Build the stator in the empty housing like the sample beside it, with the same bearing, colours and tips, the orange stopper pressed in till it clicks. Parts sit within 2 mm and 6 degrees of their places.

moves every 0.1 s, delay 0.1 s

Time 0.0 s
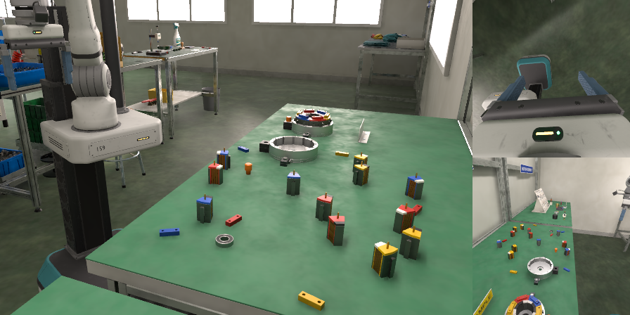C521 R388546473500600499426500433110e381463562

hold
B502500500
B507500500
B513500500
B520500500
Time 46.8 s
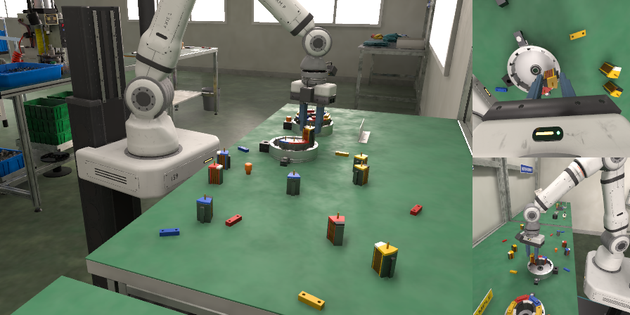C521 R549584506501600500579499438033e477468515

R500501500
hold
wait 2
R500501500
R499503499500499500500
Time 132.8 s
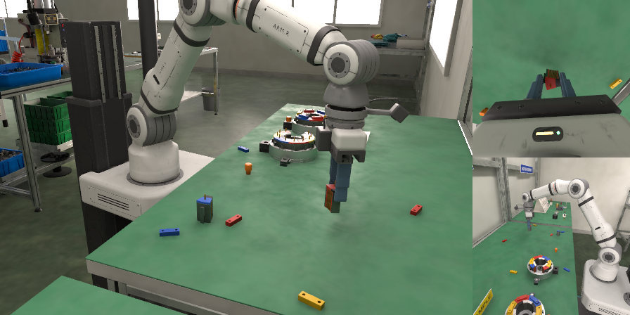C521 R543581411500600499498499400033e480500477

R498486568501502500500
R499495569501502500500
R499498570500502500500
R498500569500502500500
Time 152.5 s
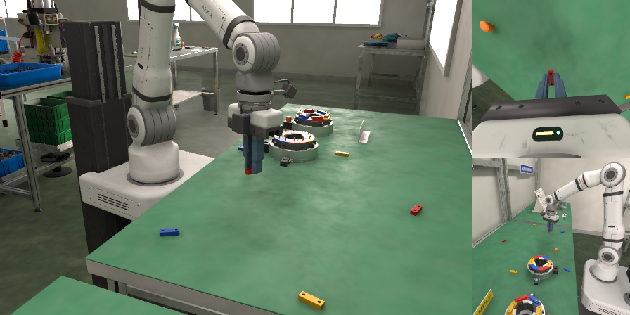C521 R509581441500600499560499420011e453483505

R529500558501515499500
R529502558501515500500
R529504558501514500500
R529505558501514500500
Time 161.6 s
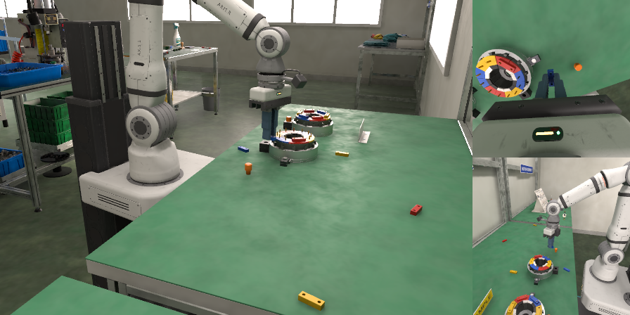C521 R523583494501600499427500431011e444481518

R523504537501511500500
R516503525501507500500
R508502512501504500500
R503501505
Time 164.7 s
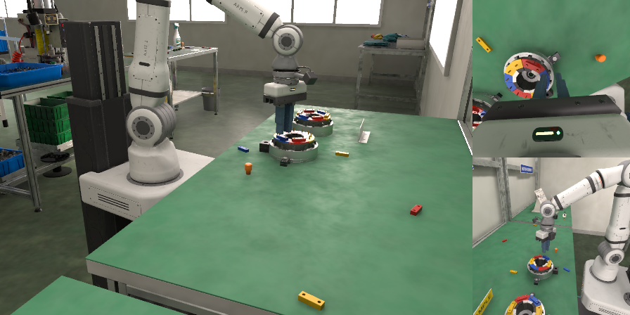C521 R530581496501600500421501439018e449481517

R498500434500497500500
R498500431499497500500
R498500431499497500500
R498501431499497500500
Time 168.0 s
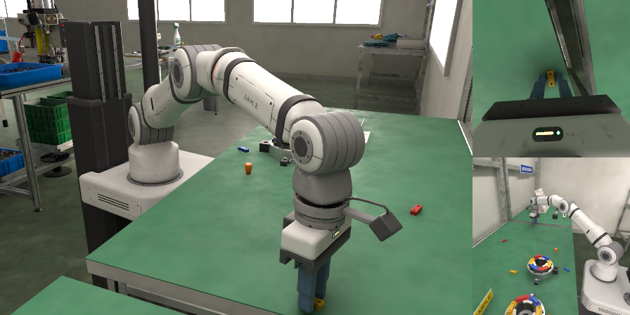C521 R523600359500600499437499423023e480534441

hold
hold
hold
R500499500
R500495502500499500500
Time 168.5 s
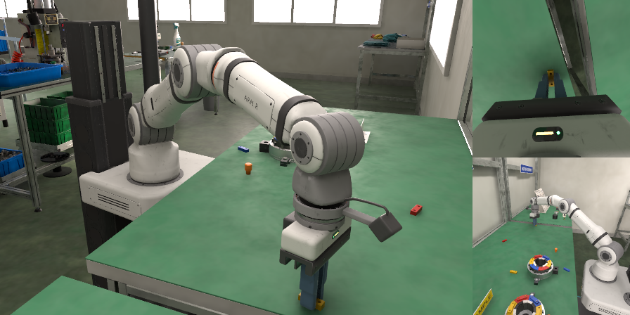C521 R523600359500600499437499423011e480534441

R501489506500498500500
R503475519500493500500
R505463532500488500500
R507457548500483500500
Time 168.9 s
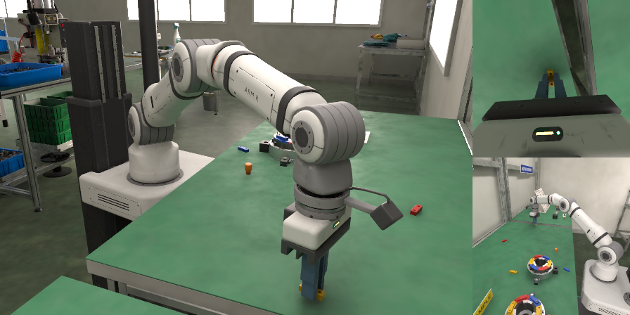C521 R524594364500600499442499418011e480524447

R508462557501480500500
R510475563501477500500
R510487565501476500500
R510496565501476500500
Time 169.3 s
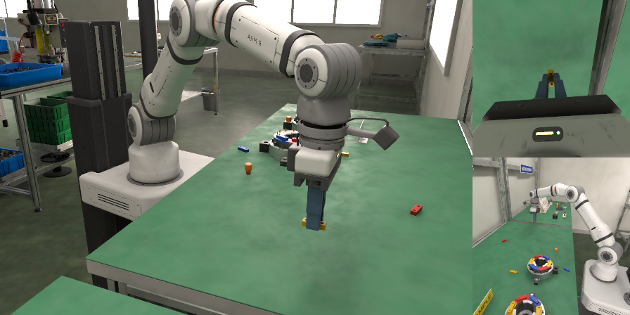C521 R528581387500600499468499405011e477505466

R510498565500477500500
R510499565500477500500
R510499565501477500500
R510499564501476500500
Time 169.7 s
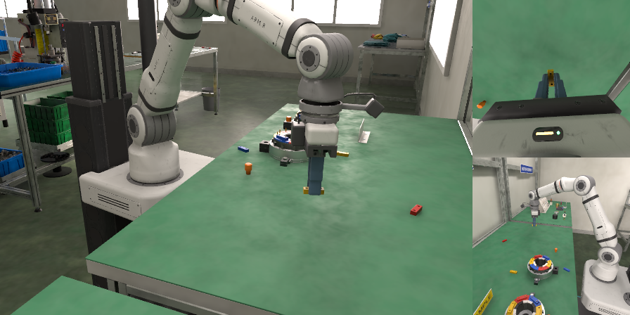C521 R532580410501600499497499400011e474496479

R510500564501476500500
R510499565500476500500
R510499565500477500500
R510500564501477500500
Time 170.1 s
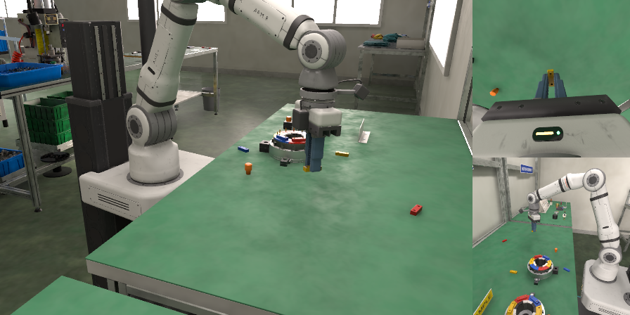C521 R537581440501600499534499406011e470488497

R510501564501477500500
R510502564501476500500
R510503565500476500500
R510503564501477500500
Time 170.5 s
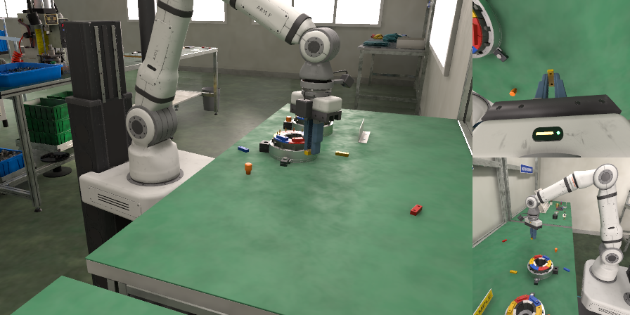C521 R542581466501600499563499423011e466485507

R511503564501477500500
R511503563501477500500
R510504562500477500500
R509503553501481500500
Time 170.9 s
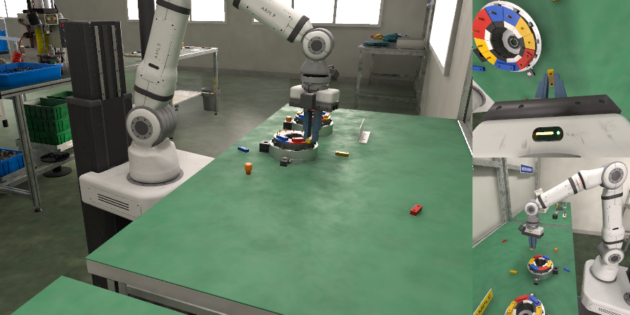C521 R547583492500600499585499447011e466484514

R507502542501485500500
R505501525501491500500
R502500512500495500500
R501500504
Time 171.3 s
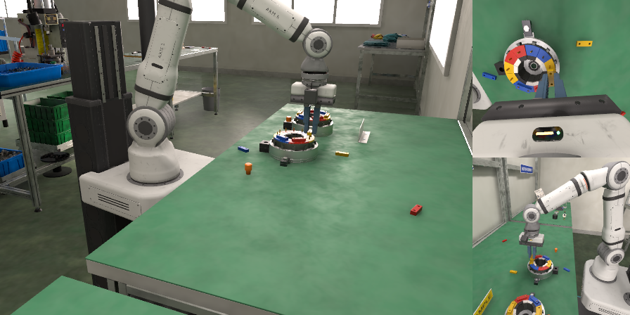C521 R549584507500600500593500464011e467484517

hold
hold
hold
hold
R500502500
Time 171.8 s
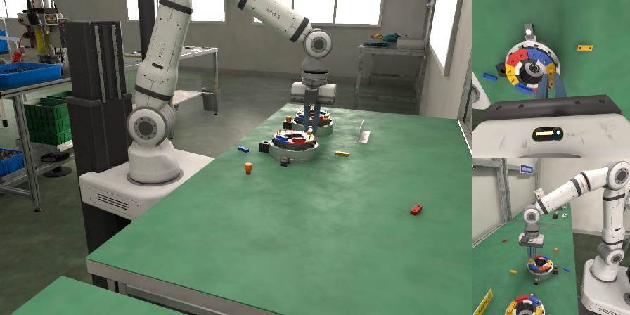C521 R550584508500600500594500465011e467485517

R500503500
R500504500
R500504500
R500505500
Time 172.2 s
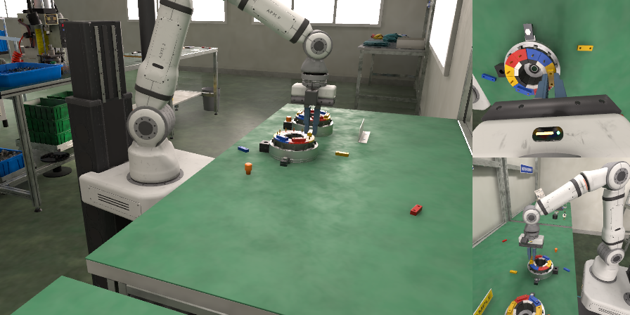C521 R550585508500600500594499465011e467485517

R500505500
R500505500
R500504500
hold
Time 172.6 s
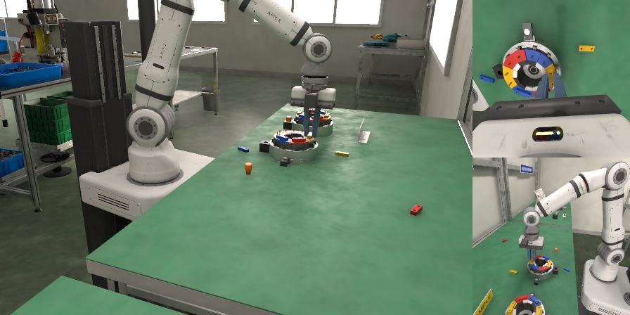C521 R550587508500600500594500465011e468485517

hold
R500501500500500500510
R500501500500500500507
hold
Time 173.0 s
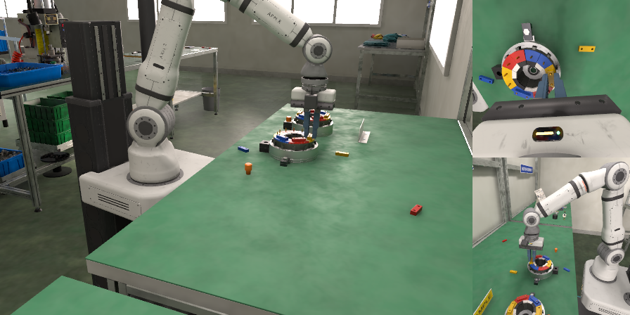C521 R550588508501600500594499465019e469485517

hold
R500499500
R500496500
R500493499
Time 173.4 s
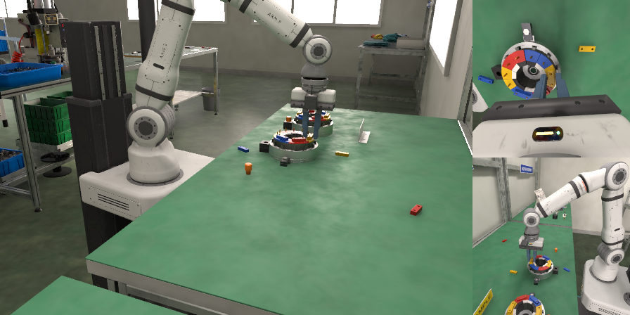C521 R550587508500600500594500465018e468485517

R502487496
R505484490500501500500
R511486478500503500500
R518492465500505500507
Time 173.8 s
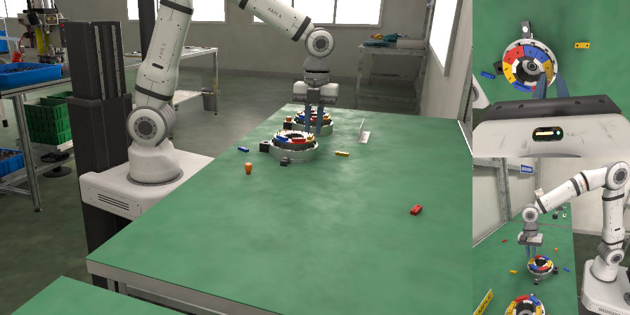C521 R552582503501600500593499464018e468485516

R525498451500507500500
R530500443500508500500
R531500440500509500500
R532500439500509499500
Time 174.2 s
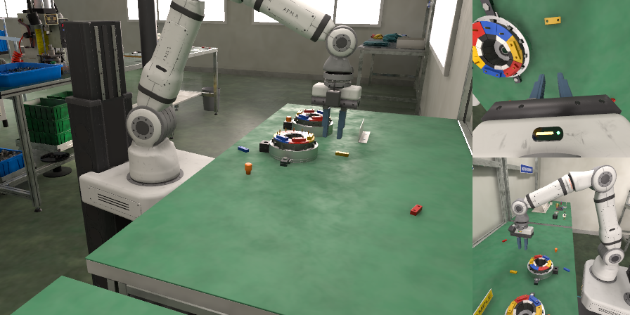C521 R563581481500600500589500454025e480490507

R531501439500508499500
R531501439499508500500
R532501439499508500500
R532503439499509500500
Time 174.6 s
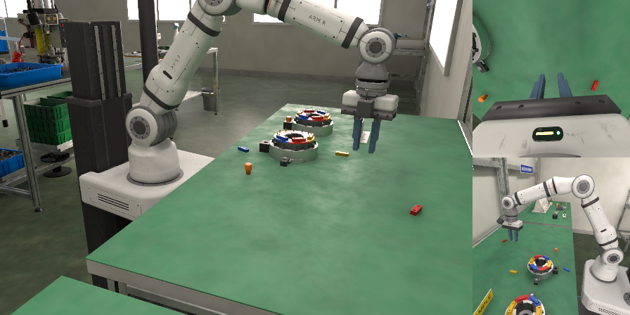C521 R575581456500600500583500444025e493500494

R531511440500509499500
R530520442500508499500
R526528450499507500500
R520531461499505500500
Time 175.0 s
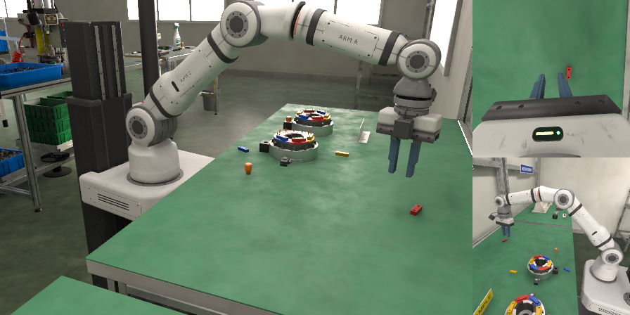C521 R586588432500600500576500435025e507519480

R512524477
R506514489500502499500
R502505497
R501502500
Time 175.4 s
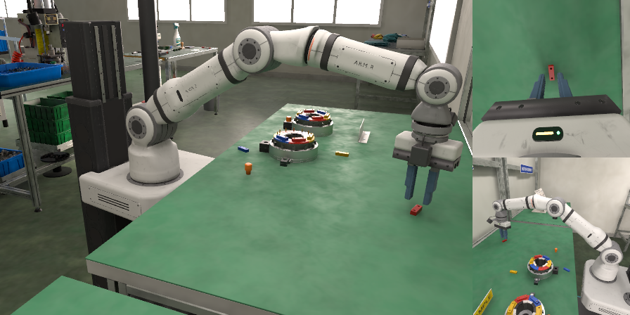C521 R589595426501600500573500432025e511527475

hold
hold
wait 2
R500503500
R500508500
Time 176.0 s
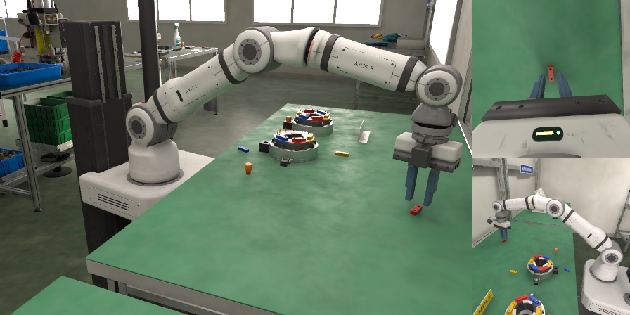C521 R589595426501600500573499432025e511527475

R500512500
R499512501
R500508500
R500504500500500500475
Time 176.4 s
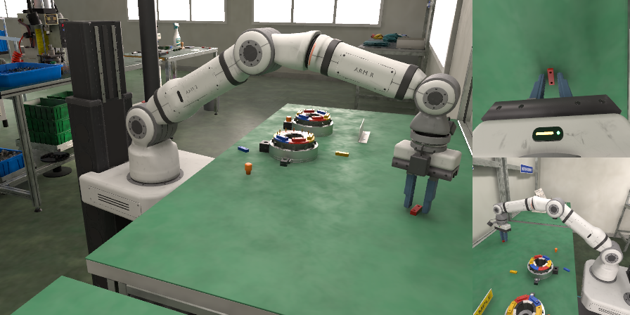C521 R589600426501600500573499432025e511528475

hold
hold
hold
hold
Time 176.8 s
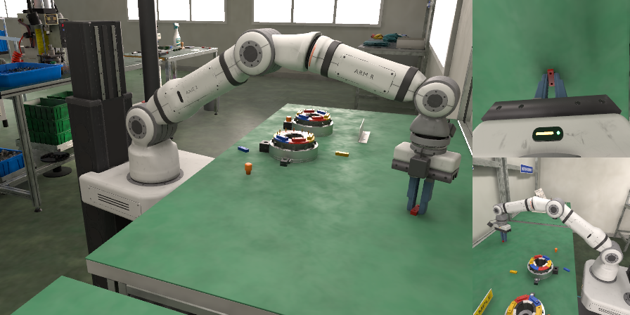C521 R589600426501600500573500432011e512528475

hold
hold
R499496502
R496489506500501500500
R490475517499503500500
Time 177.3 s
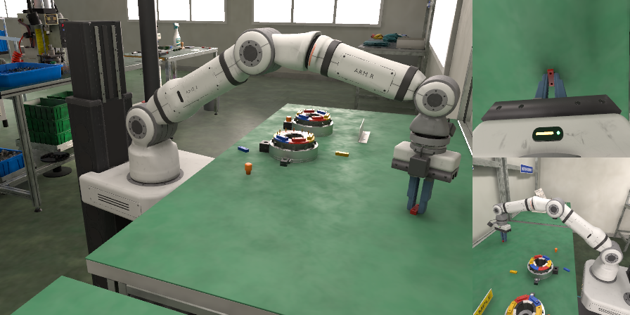C521 R589599426501600500573500432011e511528475

R484462529499506500500
R477457542500509500500
R472462550501511500500
R469475555501512500500
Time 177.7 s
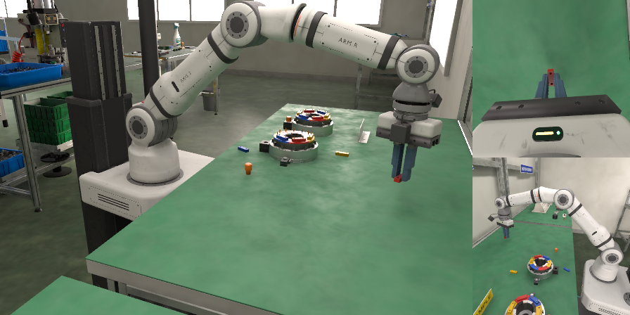C521 R581584442501600499565499424011e500509487

R468487557500512501500
R468496557500512501500
R468498557501512500500
R468499557501512500500
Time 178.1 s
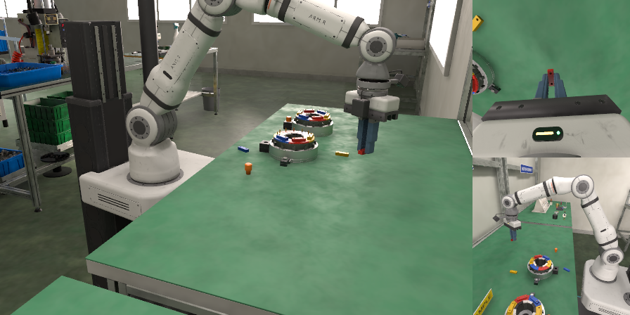C521 R568581466501600499551499414011e486494500

R468499557501512500500
R468500557501512501500
R468499556501512501500
R468500556500512500500
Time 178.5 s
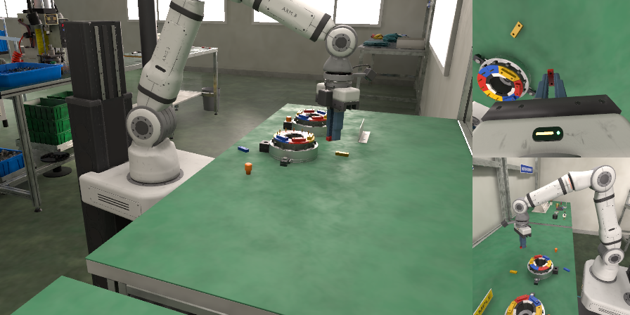C521 R556580489501600500535499406011e473487511

R469502556500512500500
R469504556501512500500
R470505554501511500500
R474506547501510500500
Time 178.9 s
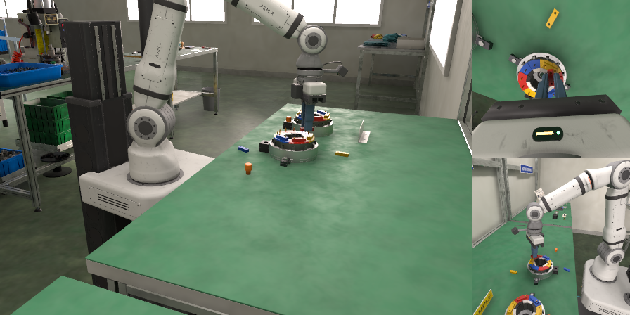C521 R544582512502600499519499402011e460483518

R480505537501508501500
R489504522501505501500
R495502511
R498500504
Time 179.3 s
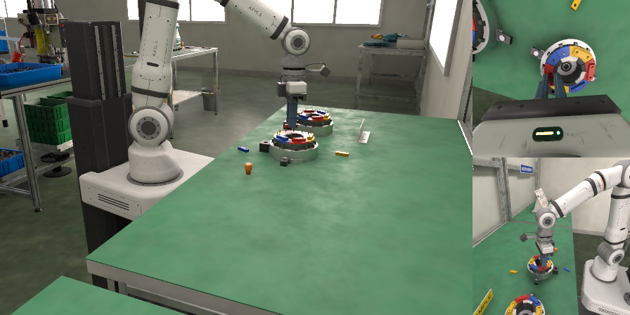C521 R538584523501600500511500401011e456482520

hold
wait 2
R501501500
R501503500
R501504500
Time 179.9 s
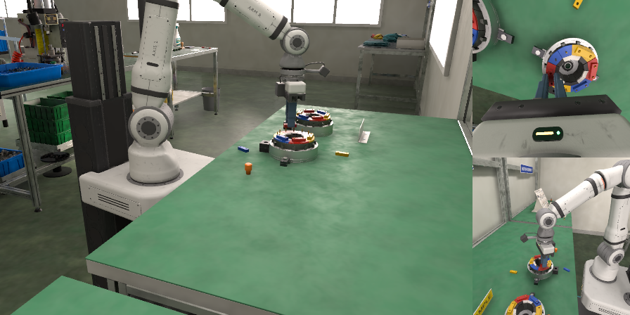C521 R538584523501600500511500401011e456482520

R500505500
R500505500
R500505500500501499500
R500504500
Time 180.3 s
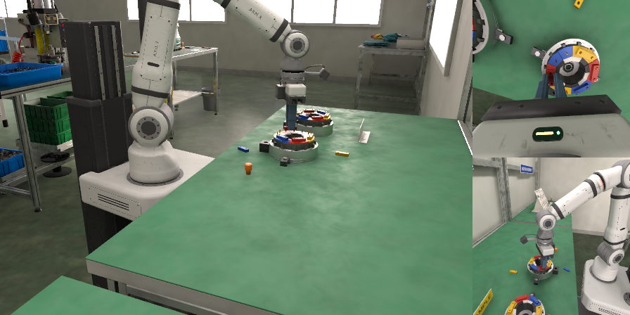C521 R538586523501600500511500401011e457482520

R499504500
R500503500
R500502500
hold
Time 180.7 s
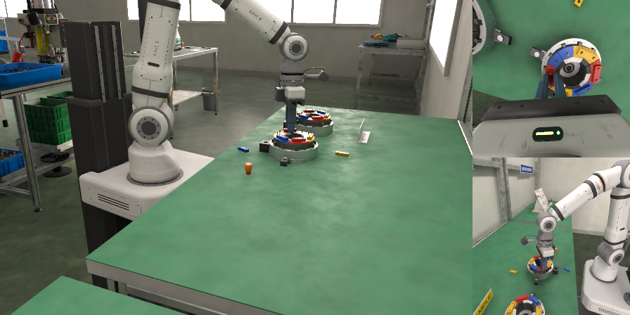C521 R538587523502600500511500401011e457482520

hold
R500500500
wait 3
R500500500500500500510
R500500500500500500507
hold
hold
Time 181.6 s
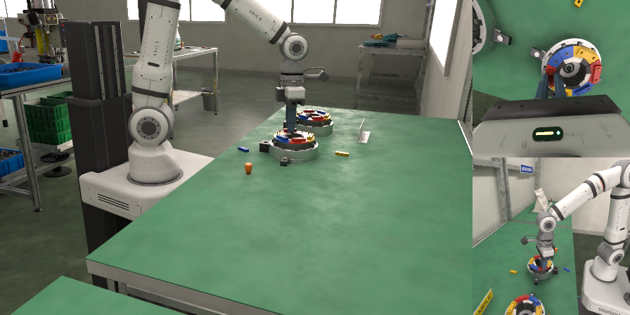C521 R538587523502600500511500401019e457482520

R500498500
R501493500
R505489498500502500500
R512488495500506500500
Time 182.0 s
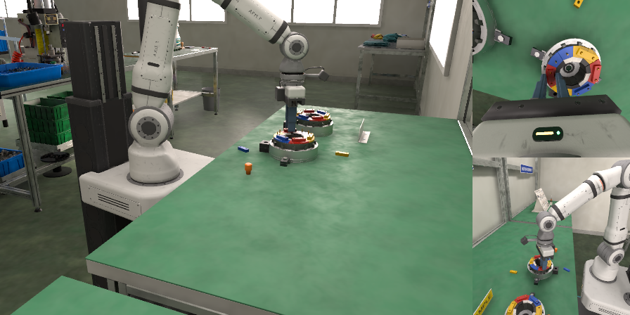C521 R538586523502600500510500401018e457482520

R524490491500511501507
R538495487500517501500
R550502483500522500500
R555512481500525500500
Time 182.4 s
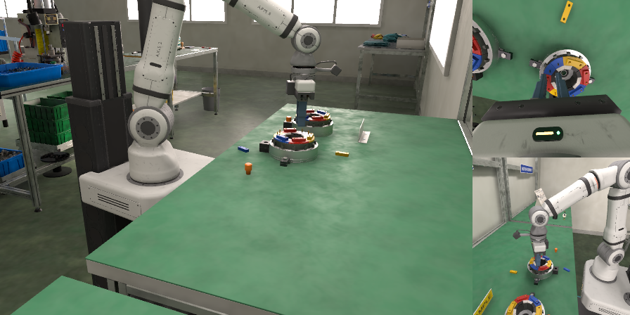C521 R547582520501600500496500400019e463484520

R553520481500524500500
R546528484500521500500
R535529487500516499500
R520521493499510499500
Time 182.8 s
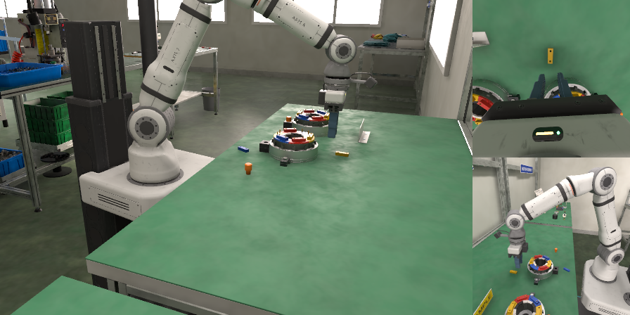C521 R570591511500600500461500408025e488493516

R509511497
R502504499500501500500
hold
R500500500
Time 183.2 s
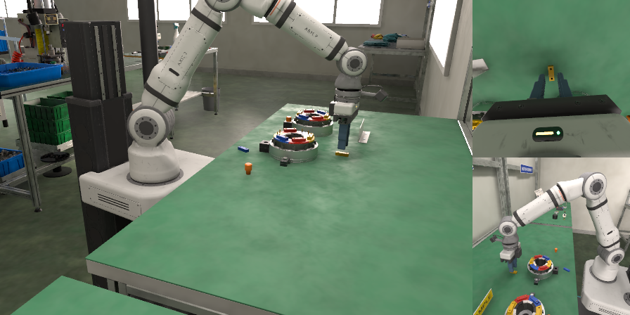C521 R574595510500600500455500410025e491495516

hold
hold
R500504500
R500508500
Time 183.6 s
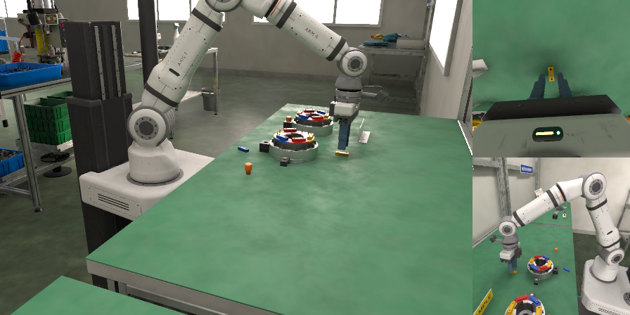C521 R574595510500600500456500410025e491495516

R500511500
R500512500
R500509500
R500505500500500499475
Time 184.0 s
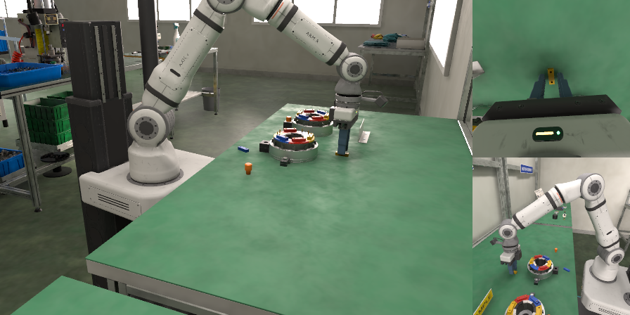C521 R574600510500600500456500410025e493497516

hold
hold
hold
hold
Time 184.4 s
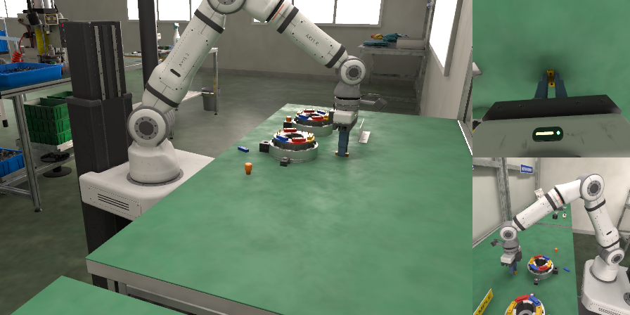C521 R574601510501600500456501410011e493496516

hold
R500499500
R499495500500501500500
R496489500500503500500
R488475501500511500500
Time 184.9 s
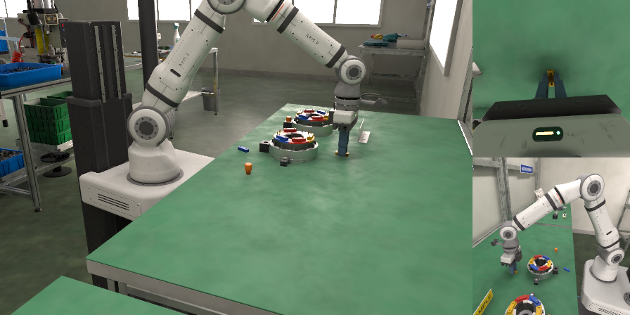C521 R574600510501600500455501411011e492496516

R480464503500519500500
R470459504500528500500
R463464505500535501500
R459477505500540501500
